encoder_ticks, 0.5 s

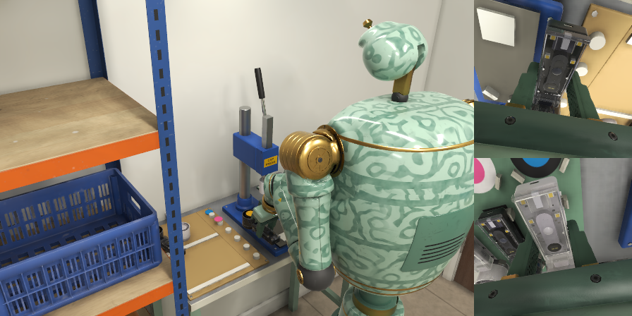R joints 54 8 -70 69 66 -90 73, 522 -21 42, 25 6 -97, -19 98 1, 35. L joints -11 -3 -9 129 33 -122 59, 321 200 55, 27 4 -96, -20 98 -1, 34. Torso joints 415. Base. Camera -699 732 930, 81 -35 -47, -39 -92 0
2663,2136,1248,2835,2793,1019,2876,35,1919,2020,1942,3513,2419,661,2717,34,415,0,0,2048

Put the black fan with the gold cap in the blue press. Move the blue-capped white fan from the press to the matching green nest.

2698,2069,1260,2677,2780,1092,2780,29,1917,2021,1944,3515,2421,663,2715,28,415,0,0,2048
